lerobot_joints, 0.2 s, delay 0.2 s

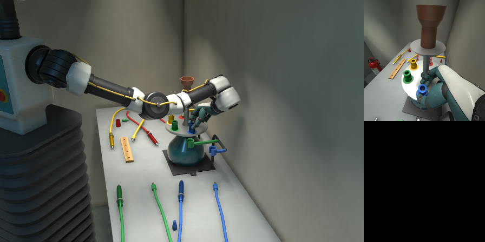R joints 46 39 47 76 -104 -43, 479 -421 225, -35 43 -84, 78 63 0, 27, tips 15 26 124, 24 68 126, 7 68 125, -10 40 66, -21 39 59. Torso joints 432. Base. Camera -749 -1050 922, 78 44 -44, 49 -87 1
{"j1.pos": 45.7, "j2.pos": 39.5, "j3.pos": 47.4, "j4.pos": 75.5, "j5.pos": -104.1, "j6.pos": -42.9, "grip.pos": 28, "thumb_x.pos": 15.5, "thumb_y.pos": 25.6, "thumb_z.pos": 124.1, "index_x.pos": 23.7, "index_y.pos": 68.2, "index_z.pos": 125.7, "middle_x.pos": 6.7, "middle_y.pos": 67.7, "middle_z.pos": 125.0, "ring_x.pos": -10.1, "ring_y.pos": 40.2, "ring_z.pos": 66.0, "little_x.pos": -21.1, "little_y.pos": 39.1, "little_z.pos": 59.2, "t1.pos": 431.8, "forward.pos": 0.0, "left.pos": 0.0, "turn_left.pos": 0.0}

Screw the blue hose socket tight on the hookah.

{"j1.pos": 45.2, "j2.pos": 39.7, "j3.pos": 48.2, "j4.pos": 75.8, "j5.pos": -103.7, "j6.pos": -42.1, "grip.pos": 27, "thumb_x.pos": 15.4, "thumb_y.pos": 27.2, "thumb_z.pos": 124.1, "index_x.pos": 23.7, "index_y.pos": 65.7, "index_z.pos": 125.2, "middle_x.pos": 6.7, "middle_y.pos": 66.2, "middle_z.pos": 124.9, "ring_x.pos": -10.1, "ring_y.pos": 40.3, "ring_z.pos": 65.3, "little_x.pos": -21.2, "little_y.pos": 39.2, "little_z.pos": 58.7, "t1.pos": 431.7, "forward.pos": 0.0, "left.pos": 0.0, "turn_left.pos": 0.0}
